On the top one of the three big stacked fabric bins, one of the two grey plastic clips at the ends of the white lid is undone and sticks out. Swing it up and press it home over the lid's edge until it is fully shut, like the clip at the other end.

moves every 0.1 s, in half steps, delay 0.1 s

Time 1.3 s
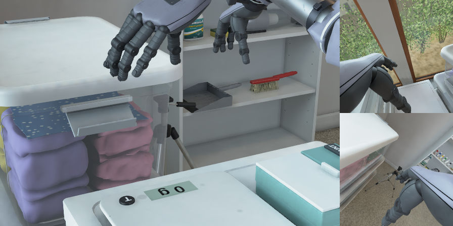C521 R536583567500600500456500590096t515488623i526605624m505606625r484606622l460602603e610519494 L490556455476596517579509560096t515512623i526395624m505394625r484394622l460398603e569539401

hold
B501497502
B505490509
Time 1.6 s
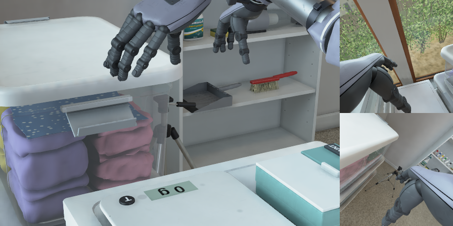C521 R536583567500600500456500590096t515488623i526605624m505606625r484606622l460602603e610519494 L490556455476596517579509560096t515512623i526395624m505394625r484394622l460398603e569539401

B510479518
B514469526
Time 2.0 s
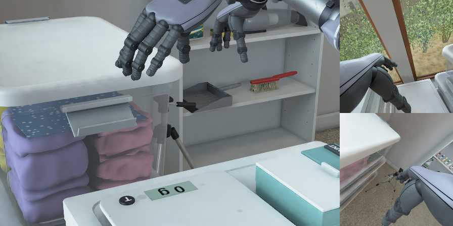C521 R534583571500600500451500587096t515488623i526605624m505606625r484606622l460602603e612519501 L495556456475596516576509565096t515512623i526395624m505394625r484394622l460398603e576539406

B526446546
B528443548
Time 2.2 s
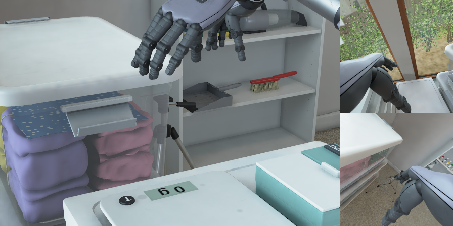C521 R532583575500600500445500584096t515488623i526605624m505606625r484606622l460602603e614519510 L501556458474596514571509570096t515512623i526395624m505394625r484394622l460398603e584539413

B529441551
B530440552
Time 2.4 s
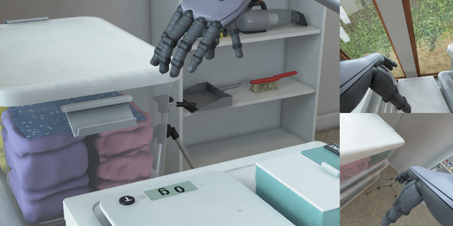C521 R530583580500600500439500580096t515488623i526605624m505606625r484606622l460602603e617519520 L508556461473596512566509575096t515512623i526395624m505394625r484394622l460398603e593539422

B529441551
B527445548
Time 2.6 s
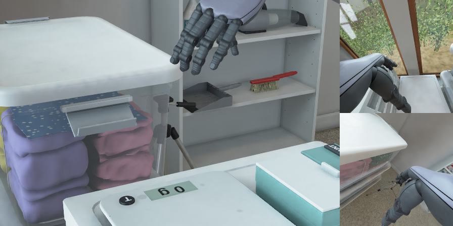C521 R528583585500600500433500575096t515488623i526605624m505606625r484606622l460602603e618519532 L514556465473596510560509580096t515512623i526395624m505394625r484394622l460398603e603539432

B525450544
B521456538
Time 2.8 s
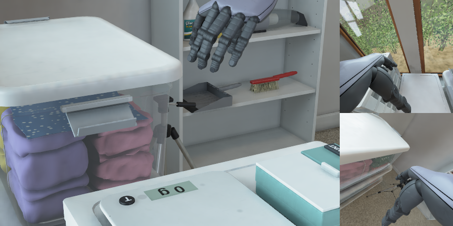C521 R525583589500600500428500570096t515488623i526605624m505606625r484606622l460602603e619519543 L520556468472596508554509584096t515512623i526395624m505394625r484394622l460398603e611539442

B517464530
B512473523
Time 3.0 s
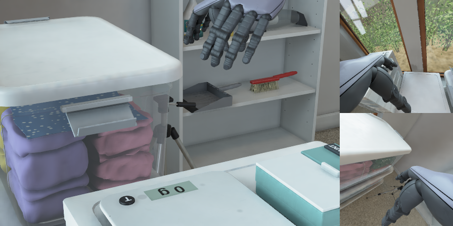C521 R522583592500600500425500566096t515488623i526605624m505606625r484606622l460602603e619519552 L524556471471596507549509587096t515512623i526395624m505394625r484394622l460398603e616539451

B507483514
B503493506
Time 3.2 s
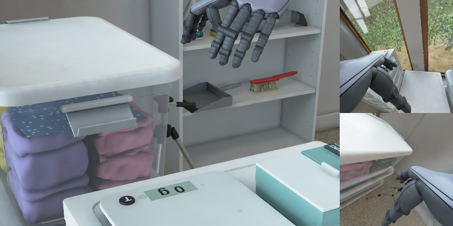C521 R521583594500600500423500563096t515488623i526605624m505606625r484606622l460602603e618519558 L526556473471596506546509588096t515512623i526395624m505394625r484394622l460398603e620539456

hold
hold
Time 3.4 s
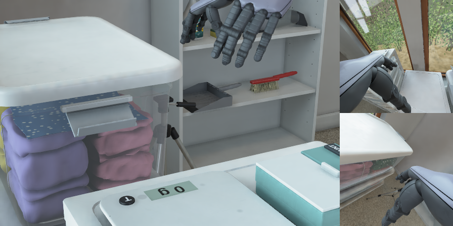C521 R520583594500600500422500563096t515488623i526605624m505606625r484606622l460602603e618519560 L527556473471596505546509588096t515512623i526395624m505394625r484394622l460398603e621539458

hold
hold
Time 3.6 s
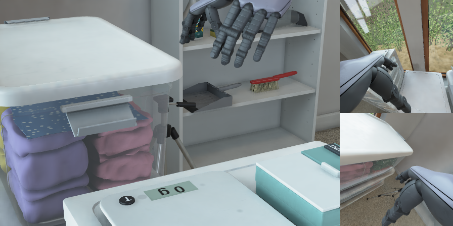C521 R520583593500600500422500563096t515488623i526605624m505606625r484606622l460602603e618519559 L527556473471596505546509588096t515512623i526395624m505394625r484394622l460398603e621539458

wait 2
R500506500 L500506500
R500516500e500516500 L500516500e500516500
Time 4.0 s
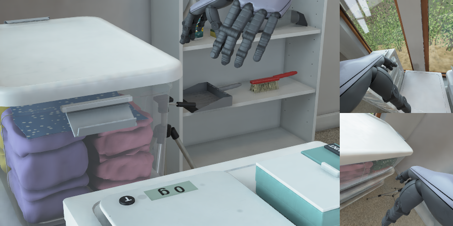C521 R520583594500600500422500563096t515488623i526605624m505606625r484606622l460602603e618519559 L527556473471596505546509588096t515512623i526395624m505394625r484394622l460398603e621539458

R500526500e500530498 L500526500e500530502
R502538498e500542498 L500536500e500540502
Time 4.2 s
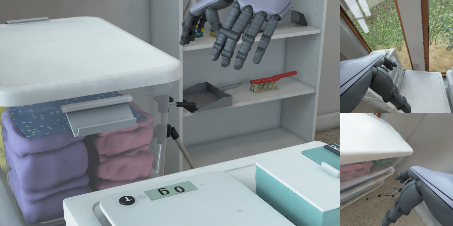C521 R520585594500600500422500563096t515488623i526605624m505606625r484606622l460602603e618520560 L526557473471596505546509588096t515512623i526395624m505394625r484394622l460398603e621540458

R500542500e500540502 L500542500e500540498
R500554500e497540506 L500554500e503542496
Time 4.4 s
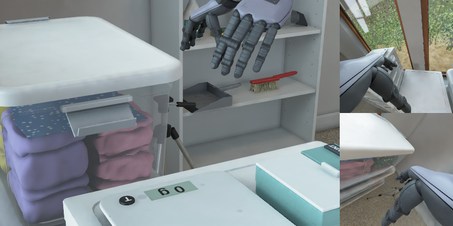C521 R520589594500600500422500563096t515488623i526605624m505606625r484606622l460602603e618524559 L526561473471596505546509588096t515512623i526395624m505394625r484394622l460398603e621544458

R500548500e497540504 L500550500e502542498
R500544500e500540502 L500546500e502542498
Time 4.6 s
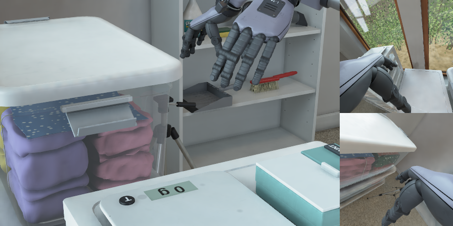C521 R520594594500600500422500563096t515488623i526605624m505606625r484606622l460602603e618528560 L527567473471596505546509588096t515512623i526395624m505394625r484394622l460398603e621549458

R500540500e500542500 L500538500e500542500
R500540500e500540500 L500538500e500540500
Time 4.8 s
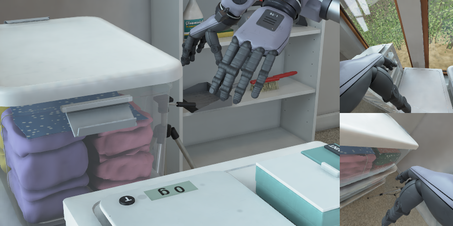C521 R520599594500600500422500563096t515488623i526605624m505606625r484606622l460602603e618533560 L526572473471596505546509588096t515512623i526395624m505394625r484394622l460398603e621553458

R500542500e500540500 L500540500e500540500
R500540500e500540500 L500540500e500540500
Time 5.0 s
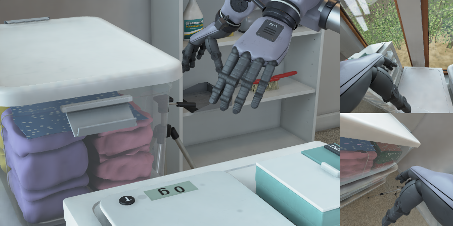C521 R520604594500600500422500563096t515488623i526605624m505606625r484606622l460602603e618537560 L526576473471596505546509588096t515512623i526395624m505394625r484394622l460398603e621558458

R500540500e500542500 L500542500e500542500
R500540500e500542498 L500540500e500542500
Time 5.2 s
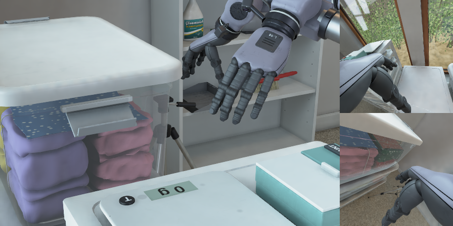C521 R520608594500600500422500563096t515488623i526605624m505606625r484606622l460602603e618541560 L527581473471596505546509588096t515512623i526395624m505394625r484394622l460398603e621562458

R500540500e500540500 L500538500e500540500
R500538500e500540500 L500538500e500540500
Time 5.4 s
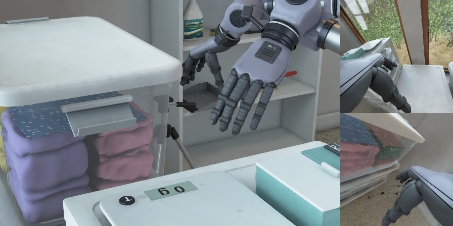C521 R520612594500600500422500563096t515488623i526605624m505606625r484606622l460602603e618546560 L527585473471596505546509588096t515512623i526395624m505394625r484394622l460398603e621567458

R500538500e500540500 L500538500e500540500
R500540500e500540500 L500538500e500540500
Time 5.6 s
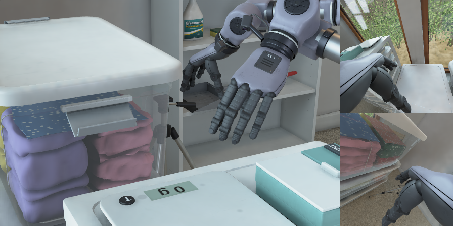C521 R520617594500600500422500563096t515488623i526605624m505606625r484606622l460602603e618550560 L527589473471596505546509588096t515512623i526395624m505394625r484394622l460398603e621571458

R500542500e500540500 L500540500e500540500
R500540500e500540500 L500542500e500540500
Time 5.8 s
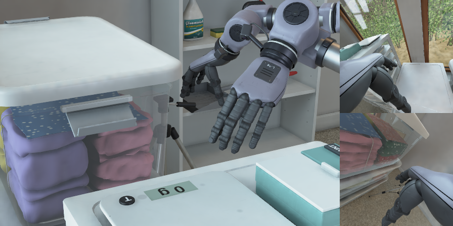C521 R520621594500600500422500563096t515488623i526605624m505606625r484606622l460602603e618555560 L527594473471596505546509588096t515512623i526395624m505394625r484394622l460398603e621575458

R500538500e500542498 L500540500e500540500
R500538500e500540498 L500538500e500540500
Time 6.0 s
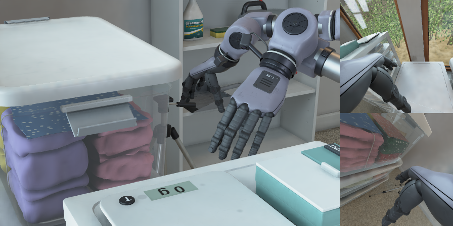C521 R520626594500600500422500563096t515488623i526605624m505606625r484606622l460602603e618559560 L526598473471596505546509588096t515512623i526395624m505394625r484394622l460398603e621580458

R500538500e500540498 L500536500e500540502
R500532500e501542496 L500532500e497542504
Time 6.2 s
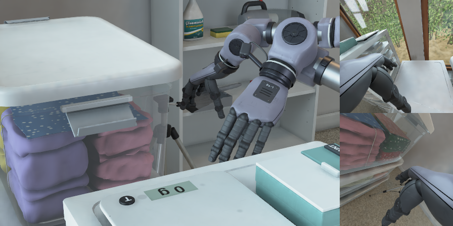C521 R520630594500600500422500563096t515488623i526605624m505606625r484606622l460602603e618563560 L527602473471596505546509588096t515512623i526395624m505394625r484394622l460398603e621584458

R500522500e501536496 L500522500e497534504
Re500518498 L500510500e498518502
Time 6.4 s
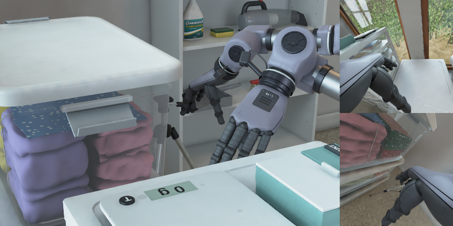C521 R520634594500600500422500563096t515488623i526605624m505606625r484606622l460602603e618568560 L527606473471596505546509588096t515512623i526395624m505394625r484394622l460398603e621589458

R498502500
hold
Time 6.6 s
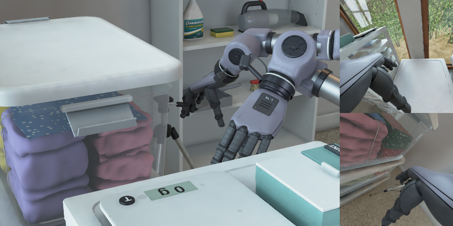C521 R520635594500600500422500563096t515488623i526605624m505606625r484606622l460602603e618571559 L527607473471596505546509588096t515512623i526395624m505394625r484394622l460398603e621591458

hold
hold
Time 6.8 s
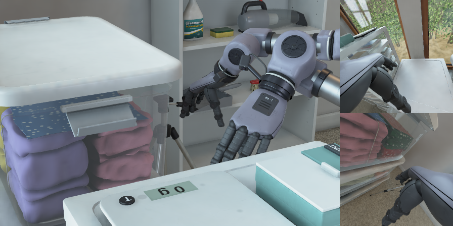C521 R520635593500600500422500563096t515488623i526605624m505606625r484606622l460602603e618570559 L527607473471596505546509588096t515512623i526395624m505394625r484394622l460398603e621591458

Lt501500500i500499500
Lt524485503i501491496m500495499r500499500
Lt552455494i502480490m500483497r499490497l499497498
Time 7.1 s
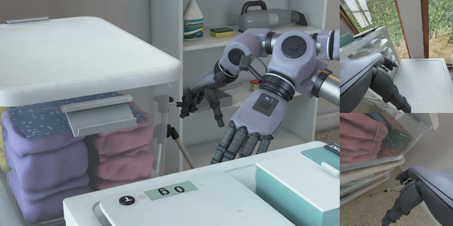C521 R520635594500600500422500563096t515488623i526605624m505606625r484606622l460602603e618570559 L527607473471596505546509588096t516512623i526394624m505394625r484394622l460398603e621591458

Lt558426475i504465476m500470490r498479491l499494496
Lt530411456i504468475m500463481r497475486l497486489
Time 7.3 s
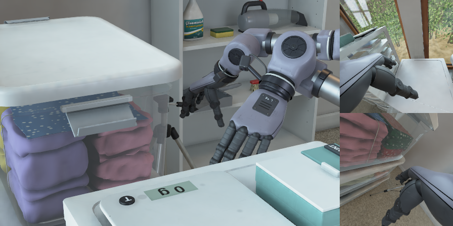C521 R520635594500600500422500563096t515488623i526605624m505606625r484606622l460602603e618570559 L527607473471596505546509588089t554487623i527383619m505382624r483388620l460397603e621591458

Lt494426457i502482483m500476486r497474481l496480482
Lm500487490l497486486
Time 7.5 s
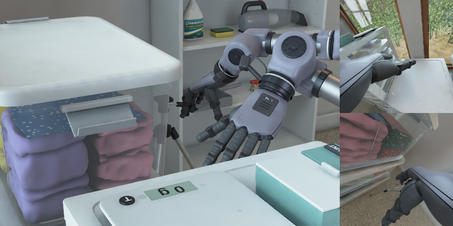C521 R520635594500600500422500563096t515488623i526605624m505606625r484606622l460602603e618570559 L527607473471596505546509588054t580428592i530360601m505358612r482370611l458390598e621591458

Lt485483491i500498497m500493494r499489490
Lt495495497m500494494
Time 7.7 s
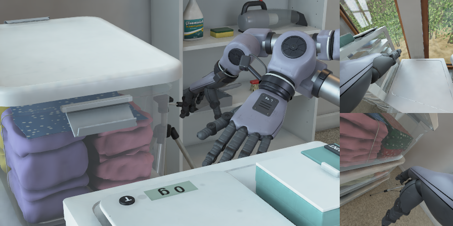C521 R520635594500600500422500563096t515488623i526605624m505606625r484606622l460602603e618570559 L527607473471596505546509588031t564401576i530360601m505352607r480358601l456380587e621591458

Lt494496498l500498498
L497502506498506502500t494496499
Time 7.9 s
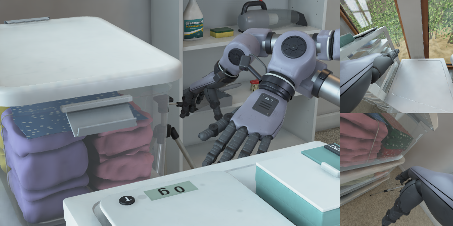C521 R520635594500600500422500563096t515488623i526605624m505606625r484606622l460602603e618570559 L527607473471596505546509588031t562399575i530360601m505347603r480355598l456379586e621591458

L494504511495512505500
L491506517492516509500
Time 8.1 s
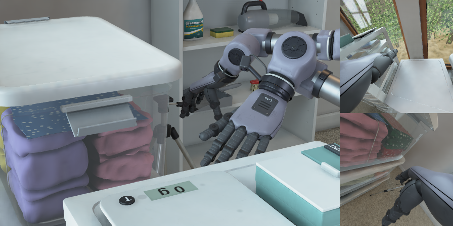C521 R520635594500600500422500563096t515488623i526605624m505606625r484606622l460602603e618570559 L526607474470595505549510587029t557397574i530360601m505346602r480355598l456378585e621591458

L488506520492520511500t500501500
L486508522490524512500t500501500
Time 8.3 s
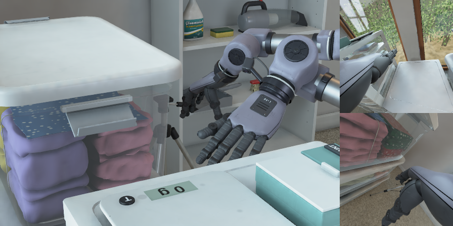C521 R520635594500600500422500563096t515488623i526605624m505606625r484606622l460602603e618570559 L525608476467594504554515583028t556396574i530360601m505346602r480355598l456378585e623590459

L484508522490526512500t499500500
L482508521490528512500t500499500
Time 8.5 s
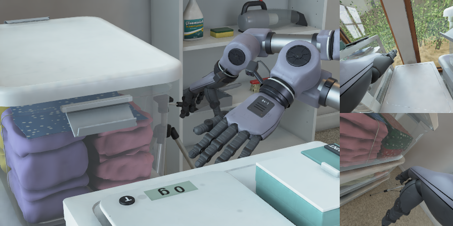C521 R520635594500600500422500563096t515488623i526605624m505606625r484606622l460602603e618570559 L523609478464593503561521577029t556397574i530360601m505346602r480355598l456378585e626590460

L481508519489528514500t499499500
L479508517489526514500
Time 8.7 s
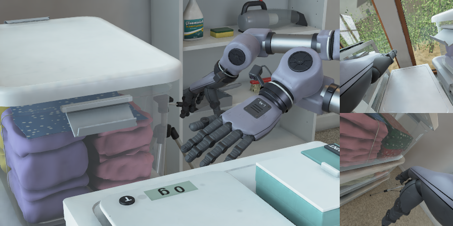C521 R520635594500600500422500563096t515488623i526605624m505606625r484606622l460602603e618570559 L521610480460591504567527569028t556396574i530360601m505346602r480355598l456378585e627589459

L477508516489526514500
L475506516489528514500
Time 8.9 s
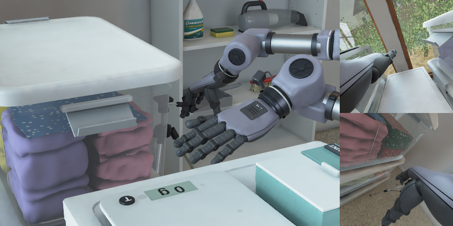C521 R520635594500600500422500563096t515488623i526605624m505606625r484606622l460602603e618570559 L518610482456589504572533561028t555396574i530360601m505346602r480355598l456378585e628589457

L475506514489530514500
L473506514490528512500
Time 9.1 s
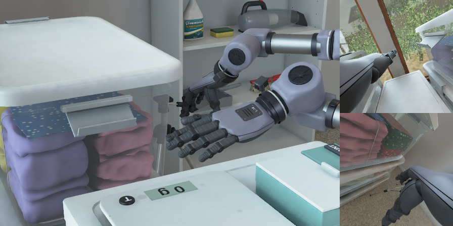C521 R520635594500600500422500563096t515488623i526605624m505606625r484606622l460602603e618570559 L515611484451587505576540551028t555396574i530360601m505346602r480355598l456378585e627589454

L469504513489528514500t501500500
L467502513489528514500
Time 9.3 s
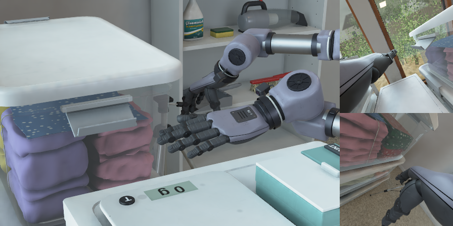C521 R520635593500600500422500563096t515488623i526605624m505606625r484606622l460602603e618570559 L512611486448585506579545541028t555396574i530360601m505346602r480355598l456378585e626589450

L466504511487530514500
L464504510487530514500t501500500
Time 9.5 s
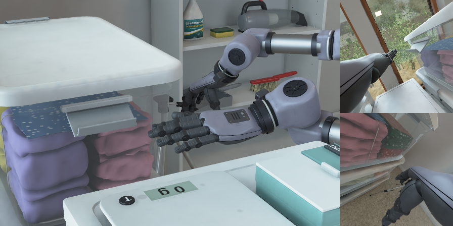C521 R520635594500600500422500563096t515488623i526605624m505606625r484606622l460602603e618570559 L509612487444583509580551530028t556396574i530360601m505346602r480355598l456378585e623589445

L464502510489528514500
L464500510492526513500t499500500
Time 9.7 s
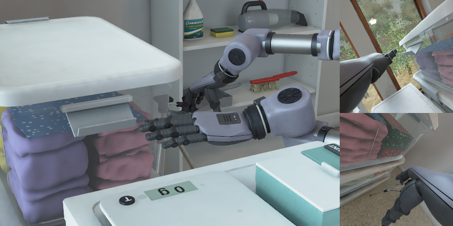C521 R520635594500600500422500563096t515488623i526605624m505606625r484606622l460602603e618570559 L504612489441580511580557518028t557396574i530360601m505346602r480355598l456378585e619589440

L468500507492522511500t497499500
L477498504492518509500t496499500
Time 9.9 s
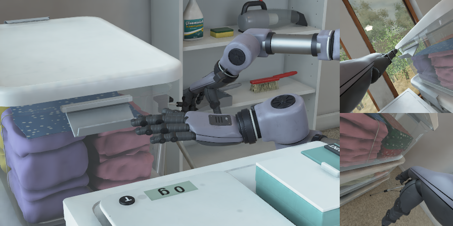C521 R520635594500600500422500563096t515488623i526605624m505606625r484606622l460602603e618570559 L501612490439578514579561509029t557397574i530360601m505346602r480355598l456378585e614589436

L483498503495512505500t496499500
L489500502497506504500t501500500
